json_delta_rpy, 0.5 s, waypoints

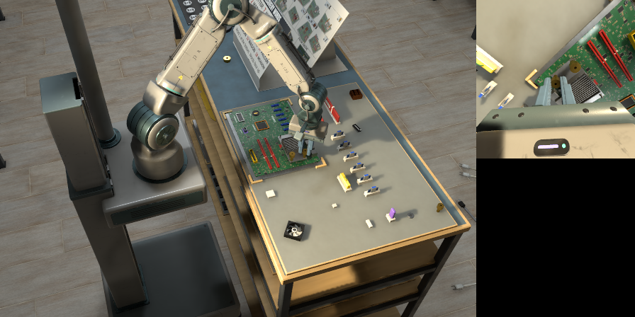R 512 -62 72, 0 0 -100, -77 63 0, 16. Base. Camera -25 -1017 1257, 20 63 -75, 95 -32 -1

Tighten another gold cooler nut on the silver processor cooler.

{"arm": {"position": {"x": 0.1, "y": 0.1, "z": -0.1}, "rotation": {"roll": -0.2, "pitch": 0.3, "yaw": -17.0}, "grip": 0.00}}
